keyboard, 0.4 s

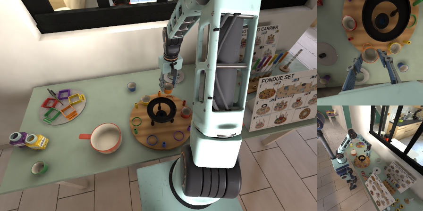R 51 595 535, -1 100 -2, -93 -1 -38, 56. Base. Camera 750, 0 83 56, 100 0 0

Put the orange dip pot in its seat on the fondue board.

> d11 f59 w8 e2 x10
